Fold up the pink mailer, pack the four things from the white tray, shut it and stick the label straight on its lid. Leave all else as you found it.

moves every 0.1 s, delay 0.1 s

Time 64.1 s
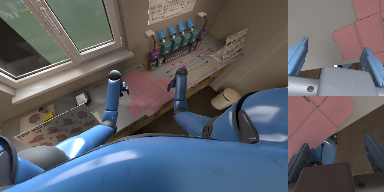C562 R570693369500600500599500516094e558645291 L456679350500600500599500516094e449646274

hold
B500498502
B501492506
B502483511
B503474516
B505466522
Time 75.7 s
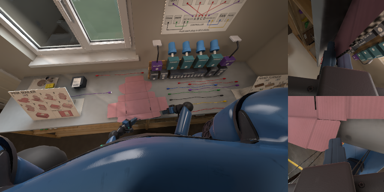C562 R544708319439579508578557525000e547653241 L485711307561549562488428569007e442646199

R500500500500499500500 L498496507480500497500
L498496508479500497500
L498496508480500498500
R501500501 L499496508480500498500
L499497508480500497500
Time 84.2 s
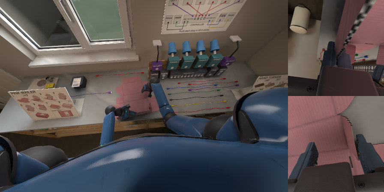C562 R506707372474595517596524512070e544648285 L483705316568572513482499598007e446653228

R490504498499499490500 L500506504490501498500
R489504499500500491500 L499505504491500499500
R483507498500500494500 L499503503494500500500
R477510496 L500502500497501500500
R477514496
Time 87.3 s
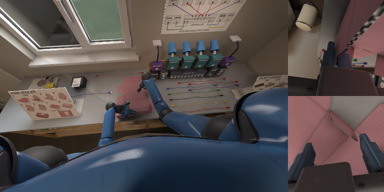C562 R505699372497599511584508447081e537644291 L482707318570571504482513597007e446654237

R506502500498518500500
R506503500497518500500
R506503500497518501500
R506503500498518501504
R505502501498518500500
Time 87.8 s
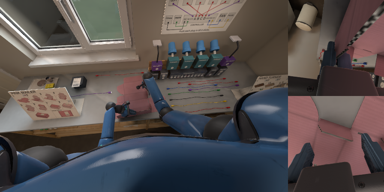C562 R509701371499600507561506421086e537643293 L482707318570571504482513597007e446654237

R505502501497518500504
R505502501497519500500
R505503500498519501500
R505504499498518501500
R504504499498516500500
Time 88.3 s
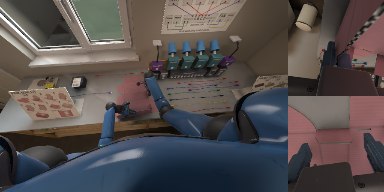C562 R512702372500600502529502404094e538642295 L482707318570571504482513597007e446654237

R502502500498510500500
R501501500
hold
R500500500
R499503501
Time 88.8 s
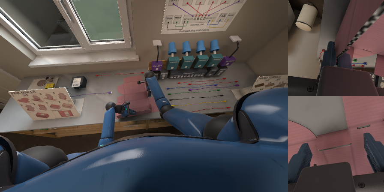C562 R513703371500600500513500401094e538642296 L482707318570571504482513597007e446654237

R495516504500497500500 L501502499499500500500
R492529508500494500500 L501504499499499500500
R494529506 L500505499499499500500
R498520500501498500500 L500506499499499500500
R501510493 L500507499499499500500
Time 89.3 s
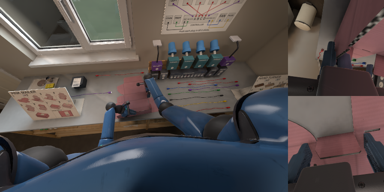C562 R510714374500600499519499402094e536639300 L482707318570571505480513597007e446654236

R502501488 L501508499499499500500
R502493487
R502489487
R502488487
R503488487498500500491
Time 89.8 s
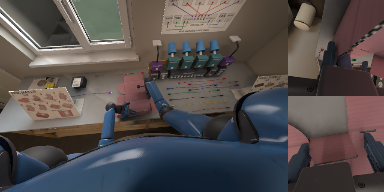C562 R511712369500600501519501402094e538643294 L482707318570571505480513597007e446654237

R503487487
R502486488499500500481
R502487486
R502489485498500500490
R503493485498500500490
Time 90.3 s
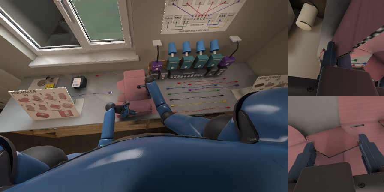C562 R513705363500600502519502402076e540647287 L482707318571571504481514597007e446654237

R503495485
R502499489
R501501496498500499500
hold
hold
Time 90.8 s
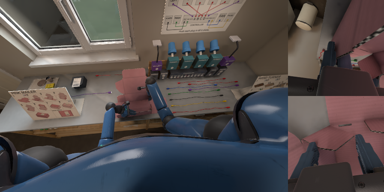C562 R513701357500600502519502402066e542649282 L482707318571571504481513597007e446654237

R504502493498503500500
R508502486498506500497
R508503481498505500500
R505503479
R504505479
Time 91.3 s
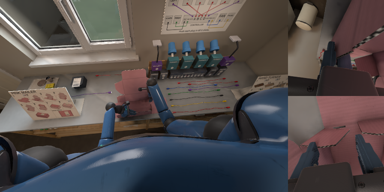C562 R516701353499600502513502401066e543650278 L482707318571571504481513597007e446654237

R503507479
R502507482
R501507486
R501507490
R500507492
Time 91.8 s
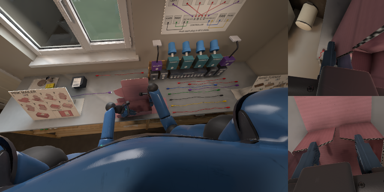C562 R517703342500600501513501401064e546653269 L482707318571571504481513597007e446654237

R500505495
hold
hold
L500508503500497501517
hold
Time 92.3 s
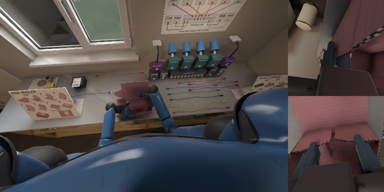C562 R517704340500600501513501401063e547653267 L482707318571571504481513597007e446654237

hold
hold
L500500502500498500500
L500499500
L498497500
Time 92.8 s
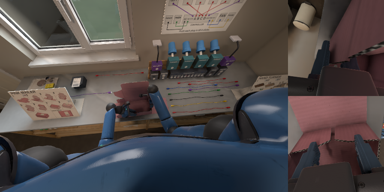C562 R517703339500600500513500401063e547653266 L482709318570571505479514597024e446654236

L487486499
L475476498501501501496
L472478495506504503500
L475485491511508505492
L478491489513510506500
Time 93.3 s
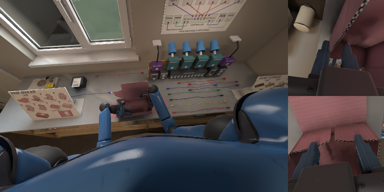C562 R517704339500600500513500401063e547653266 L472701316568573508482507598024e446654234

L479495490513511506487
L479499488513511506500
L479502488513510506500
L480507488513510506500
L481511489514510506489
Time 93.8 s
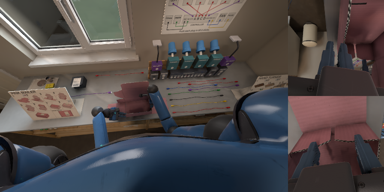C562 R517704340500600500513500401063e547653266 L459700309561578515504478597011e450653225

L482515490514510506500
L481518492513510506500
L481521494513510506500
L482521498513510506500
L485513511510510505500
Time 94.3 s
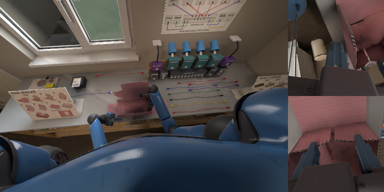C562 R517704340500600500513500401063e547653266 L449710305557579524526455586000e454652222

L489504525506510504500
L497500536503510503500
L507500540502509503500
R501505499500500500500 L516499535503509502500
L522499526503509502500
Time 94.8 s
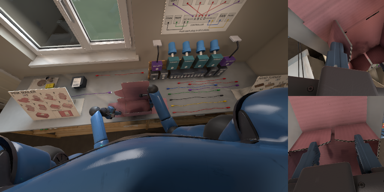C562 R517704339500600500513500401063e547653266 L450711322557580520543451576000e446654237

R501505499 L528499518503509502500
L533499511504509502500
L534500501504510501500
L532500493504510501500
L527500486504509501500
